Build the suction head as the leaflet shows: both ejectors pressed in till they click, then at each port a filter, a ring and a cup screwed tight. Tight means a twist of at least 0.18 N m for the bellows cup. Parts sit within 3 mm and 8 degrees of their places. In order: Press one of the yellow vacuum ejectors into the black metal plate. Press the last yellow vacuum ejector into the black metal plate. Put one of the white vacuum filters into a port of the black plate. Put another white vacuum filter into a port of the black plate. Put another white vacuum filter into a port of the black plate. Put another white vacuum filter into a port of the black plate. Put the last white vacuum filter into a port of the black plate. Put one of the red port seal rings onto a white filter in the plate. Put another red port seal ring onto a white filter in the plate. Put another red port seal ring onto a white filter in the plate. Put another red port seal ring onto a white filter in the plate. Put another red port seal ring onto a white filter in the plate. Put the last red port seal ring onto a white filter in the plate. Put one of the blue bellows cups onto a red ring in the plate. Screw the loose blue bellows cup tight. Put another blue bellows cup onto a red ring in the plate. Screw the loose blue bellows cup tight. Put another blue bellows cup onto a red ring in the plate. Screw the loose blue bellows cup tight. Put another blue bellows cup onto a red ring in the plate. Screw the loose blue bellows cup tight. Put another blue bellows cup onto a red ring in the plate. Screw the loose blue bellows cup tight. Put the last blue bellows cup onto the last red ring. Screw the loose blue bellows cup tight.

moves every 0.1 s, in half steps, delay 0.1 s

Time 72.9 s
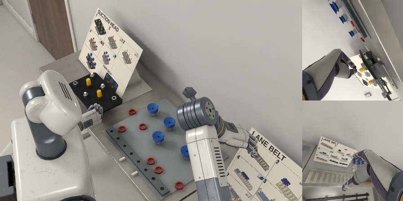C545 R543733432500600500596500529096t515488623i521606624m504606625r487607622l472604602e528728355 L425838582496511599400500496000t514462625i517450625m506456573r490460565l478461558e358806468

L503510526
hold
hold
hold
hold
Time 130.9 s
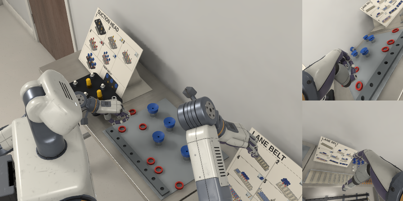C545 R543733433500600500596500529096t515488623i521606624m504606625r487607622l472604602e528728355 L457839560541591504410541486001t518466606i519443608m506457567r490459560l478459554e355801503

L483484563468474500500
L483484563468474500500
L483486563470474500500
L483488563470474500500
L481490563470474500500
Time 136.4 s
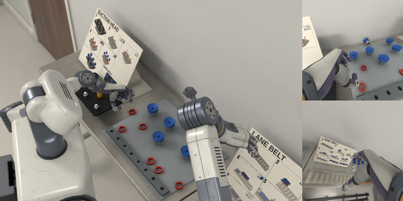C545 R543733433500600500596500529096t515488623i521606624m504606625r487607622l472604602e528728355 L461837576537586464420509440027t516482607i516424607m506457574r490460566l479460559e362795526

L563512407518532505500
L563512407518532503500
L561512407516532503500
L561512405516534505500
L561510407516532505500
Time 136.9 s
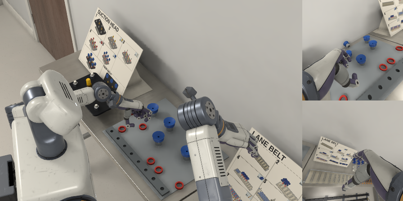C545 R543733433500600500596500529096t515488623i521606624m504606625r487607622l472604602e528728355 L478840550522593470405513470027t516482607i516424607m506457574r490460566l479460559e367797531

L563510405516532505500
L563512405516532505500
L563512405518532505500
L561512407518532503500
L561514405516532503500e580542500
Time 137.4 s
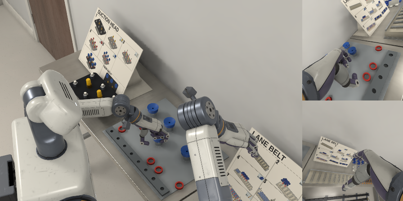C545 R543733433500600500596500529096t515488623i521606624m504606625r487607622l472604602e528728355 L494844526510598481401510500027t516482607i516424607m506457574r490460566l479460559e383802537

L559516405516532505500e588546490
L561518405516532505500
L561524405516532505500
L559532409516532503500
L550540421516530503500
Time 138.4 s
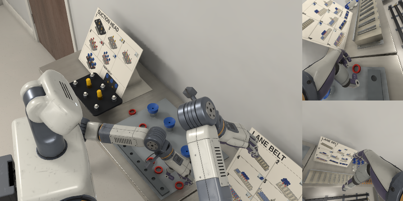C545 R543733433500600500596500529096t515488623i521606624m504606625r487607622l472604602e528728355 L514857494500600500409500540027t516482607i516424607m506457574r490460566l479460559e415816529

hold
L502514500
L502530500t501494500i501506500
L502538500t501493500i500502500
L500534500t500496499i500503499m500500499r500500499
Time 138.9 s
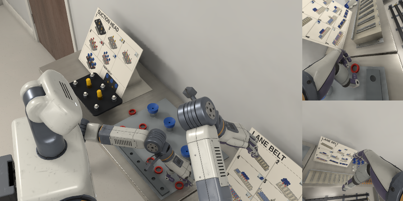C545 R543733433500600500596500529096t515488623i521606624m504606625r487607622l472604602e528728355 L514862494500600500409500540021t517478607i517428607m506457574r490460566l479460559e414817528

L500520500t500493499i500505500m500500501r499500500
Lt500497500i500505500
Lt500505501m500500501r500500501
Lt500503500i500501500
Lt500499499i500502499m500500497r500500498l500500499
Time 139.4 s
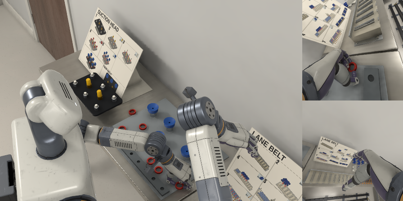C545 R543733433500600500596500529096t515488623i521606624m504606625r487607622l472604602e528728355 L514864494500600500408500540018t517477607i517431608m506457575r490460566l479460559e414817527

L498496502500498500500t501494498i501504498r500500497l500500497
L494476508500492500500t501493499i501505498m500500497l501500497
L489456517500486500500i501506498m500500497r500500497
L472446541500476500500m500500497r500500497l501499498
L455452566500466500500t500494498m500500497l500500498e443486513
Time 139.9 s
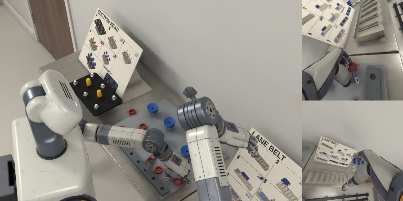C545 R543733433500600500596500529096t515488623i521606624m504606625r487607622l472604602e528728355 L513858497500600500406500534016t517476606i517432607m506457570r490460563l479460556e412817528

L444460583500462500500i501506498m500500497r500500497l500500498e429482514
L440470587500460500500m500500497l500500498
L440476589500460500500
L440482587500462502500m500500497r500499497l500499498
L440484589502462502500
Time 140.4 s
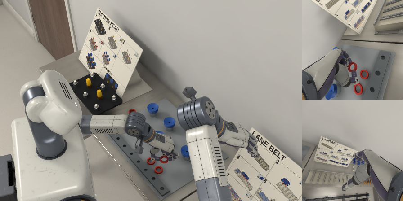C545 R543733433500600500596500529096t515488623i521606624m504606625r487607622l472604602e528728355 L497849520501600499400500497016t517475606i517432607m506457566r490460559l479460553e391810532

L438486589502460502500
L438486589500460500500i501507498m500499498r500499499l500499499
L440486589500460500500
L441484591500460500500
L440486587500462502500m500499500r499499499
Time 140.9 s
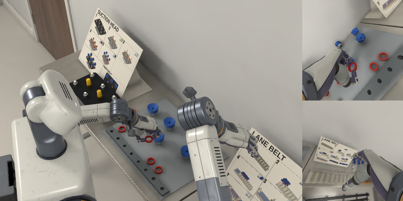C545 R543733433500600500596500529096t515488623i521606624m504606625r487607622l472604602e528728355 L483846541501600500406501465017t517475606i517432608m506456563r490459557l478458551e378805531

L440486587500462502500
L440486589502462502500
L438486589502460502500
L438486589502460500500
L440486589500460500500
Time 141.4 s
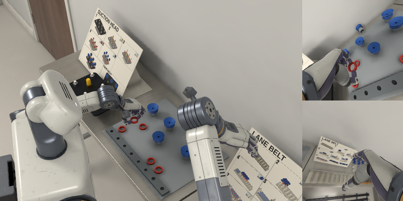C545 R543733433500600500596500529096t515488623i521606624m504606625r487607622l472604602e528728355 L467842564500600500424500436017t517475606i517432608m506455563r490458556l478458551e369802526

L440486589500460502500
L440486589500462502500
L440486589502462500500
L440486589502460500500
L440486587500460502500
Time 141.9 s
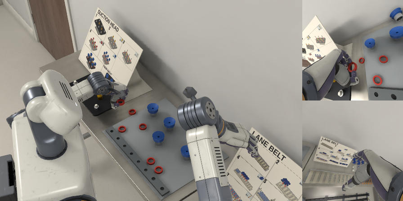C545 R543733433500600500596500529096t515488623i521606624m504606625r487607622l472604602e528728355 L450838590501600500454500411017t517475606i517432608m506455563r490458556l478458551e368802525

L440484589500462502500
L441484591502462500500
L440486589502460500500
L440486589502460502500e520488533
L439486591500460502500e520484537
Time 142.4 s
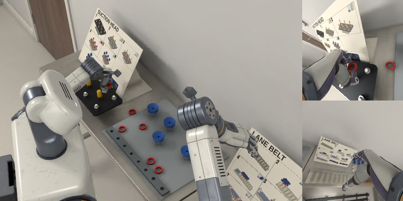C545 R543733433500600500596500529096t515488623i521606624m504606625r487607622l472604602e528728355 L436834610501600500483500401017t517475606i517432608m506455563r490458556l478458551e372802529

L441490591500462502500e524482539
L440498589502460500500e528484539
L440508587502460502500
L444526583502460502500
L454544572502464500500
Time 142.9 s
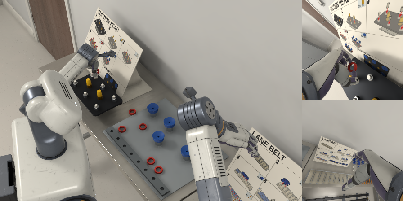C545 R543733433500600500596500529096t515488623i521606624m504606625r487607622l472604602e528728355 L420834633500600499519499402017t517475606i517432608m506455563r490458556l478458551e378798539

L470556546502474500500
L487554521502486502500
L498534504
hold
L500500498500500500500
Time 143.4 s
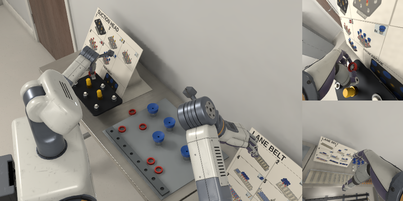C545 R543733433500600500596500529096t515488623i521606624m504606625r487607622l472604602e528728355 L415845641500600500534500406017t517475606i517432608m506455563r490458556l478458551e386798543

hold
hold
L500502502
L500506502
L500508502
L500510500
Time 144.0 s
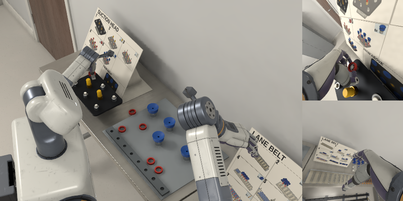C545 R543733433500600500596500529096t515488623i521606624m504606625r487607622l472604602e528728355 L415845641500600500534500406017t517475606i517432608m506455563r490458556l478458551e386798543

L500510500
L500510500
L500510500
L500510500
L500512500
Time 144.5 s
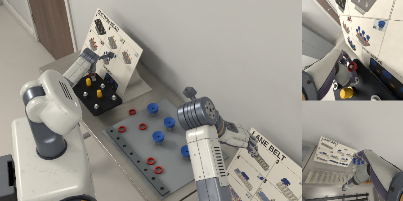C545 R543733433500600500596500529096t515488623i521606624m504606625r487607622l472604602e528728355 L415848641500600500534500406017t517475606i517432608m506455563r490458556l478458551e387799543

L500510500
L500512500
L500510500
L500508500
hold
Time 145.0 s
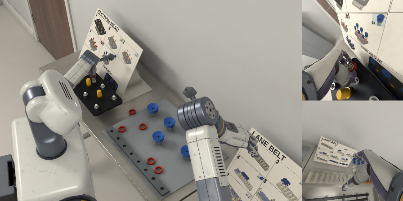C545 R543733433500600500596500529096t515488623i521606624m504606625r487607622l472604602e528728355 L415850641500600500534500406017t517475606i517432608m506455563r490458556l478458551e387799543

hold
hold
Lt500497499i501503499
Lt500500499i500501500
Lt500502500i500498500
Lt499505501i499496500
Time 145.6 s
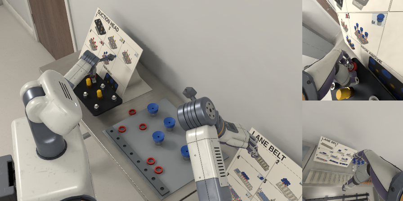C545 R543733432500600500596500529096t515488623i521606624m504606625r487607622l472604602e528728355 L415850641500600500534500406017t517476606i517431607m506455563r490458556l478458551e387799543

Lt499505501i499495500
hold
Lt500503500i500496501
hold
Lt500502500
hold
L500488498i499498501
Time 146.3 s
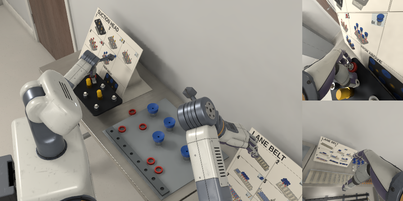C545 R543733432500600500596500529096t515488623i521606624m504606625r487607622l472604602e528728355 L415850641500600500534500406026t517481606i517426607m506455563r490458556l478458551e387799543

L502462496500502500500
L515440483500506500500t500501500i499498500m500501505r500500503l501502502
L538434458500510500500i500499500m500500506r500501504l500501503e473496489
L559448433500512500500m500500506r500502507l501502506e477506481
L572470418500512500500m500500506e485516475
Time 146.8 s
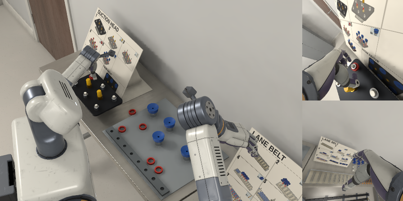C545 R543733433500600500596500529096t515488623i521606624m504606625r487607622l472604602e528728355 L420839636500600501530501404028t516482606i516424608m506455568r490459559l478460553e382799540

L578490414498514500500r500500504l500500503
L578502414498514500500m500501504r500500502l500500502
L578508414498514500500r500500502l500500502
L578512414498514500500l501501502
L576512414498514500500r500500502e511520483
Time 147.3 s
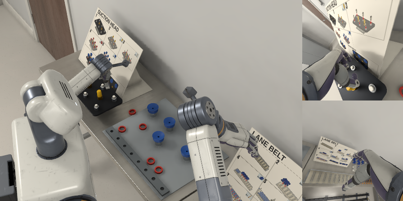C545 R543733433500600500596500529096t515488623i521606624m504606625r487607622l472604602e528728355 L439837614500600500518501402028t516483606i516424608m506456574r490460565l478460559e383805533

L578512414500512500500e513520485
L578514414500512498500e519520485
L578516414498514498500e525522485
L576520416498514500500e527522487
L576524416498514500500
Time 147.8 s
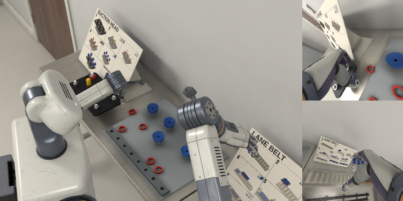C545 R543733433500600500596500529096t515488623i521606624m504606625r487607622l472604602e528728355 L459841591500600500506500400028t516483606i516424608m506456574r490460566l479461560e388811529

L570536420500514500500
L566552427500514500500
L553560439498512500500
L532560462498508498500
L513546483500504498500
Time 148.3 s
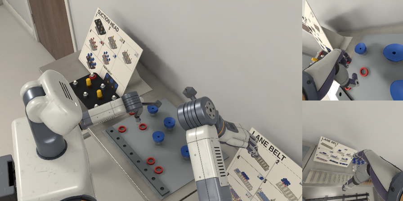C545 R543733432500600500596500529096t515488623i521606624m504606625r487607622l472604602e528728355 L475852573499600500495500400028t516483606i516424608m506456574r490460566l479461560e395817523

L502524496500502500500
hold
hold
hold
L500514498e496498502
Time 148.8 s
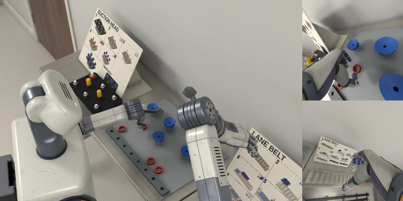C545 R543733433500600500596500529096t515488623i521606624m504606625r487607622l472604602e528728355 L476857572500600500494500400028t516483606i516424608m506456574r490460566l479461560e395817522

L500530498t500494500i500506500
L500538498t500493500i500502499
L500532500500500498500t500497500i500503499m500500499r500500499l500500499
L500520500t501493500i501505500m500500501r501500500l500499500
Lt501494500i500504501l501500500
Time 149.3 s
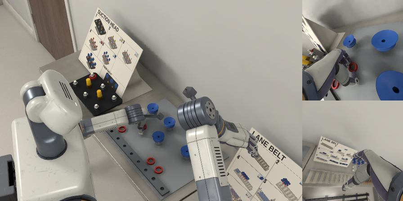C545 R543733433500600500596500529096t515488623i521606624m504606625r487607622l472604602e528728355 L476864572500600500494500400021t516477606i517427607m506456574r490460566l479461559e394818521

Lt501494500i500504501m500500501l500500501
Lt500503499i500501499
Lt500501498i501504498m500500498r499500498l500500499
L500498500t500498498i501506497m500500497r499500497l501500497
L496474504500498500500m500500497
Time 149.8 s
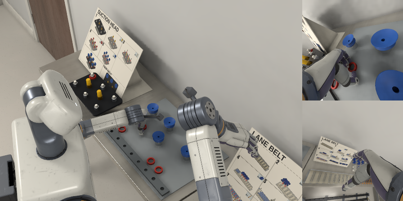C545 R543733433500600500596500529096t515488623i521606624m504606625r487607622l472604602e528728355 L476864572500600500494500400017t517476606i517431607m506456573r490460565l479461559e394818521

L488446509500496500500t500494499i500505499m500500497r500500497l501500497
L467426524500494500500i501505499m500500497r500500497l501500497
L446422539500492500500m500500497
L427432552500490500500t501494498i501506499m500500497r500500497l500500498e453468524
L417444558500488500500m500500497l500500498
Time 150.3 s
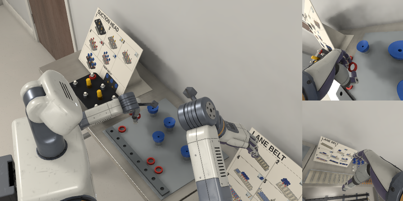C545 R543733432500600500596500529096t515488623i521606624m504606625r487607622l472604602e528728355 L468849577501600500499500400016t517475606i517432607m506456569r490460561l479461555e391815524

L411454563500488500500
L411460563500490500500m500500497r500499497l500499498
L411466563500490502500
L407470565500488502500
L407470565500488500500t500494498m500499498r500499499l500499499e460474502
